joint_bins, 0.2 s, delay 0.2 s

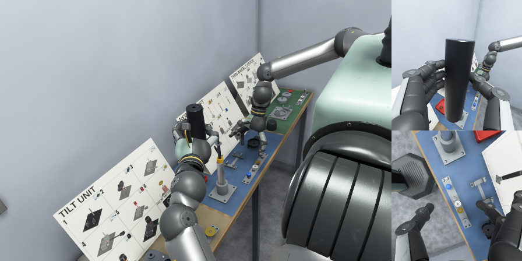R joints 66 73 -87 104 -60 -1 137, 463 -357 136, 9 26 -96, 94 -33 0, 84, tips 0 -55 145, 23 102 129, 0 46 146, -23 101 131. L joints 3 22 -15 133 -42 -15 132, 476 -31 418, 51 -86 0, -86 -51 -1, 42, tips 0 31 144, 23 -28 146, 0 -29 146, -23 -29 146. Torso joints 825. Base. Camera 71 464 828, 53 -65 -54, -81 -57 -12

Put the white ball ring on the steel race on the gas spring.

123 123 125 121 130 121 125 109 128 132 124 128 128 128 128 122 125 128 128 128 128 128 128 128 128 128 128 56 128 128 128 128 128 128 128 128 128 128 128 128 128 128 128 128
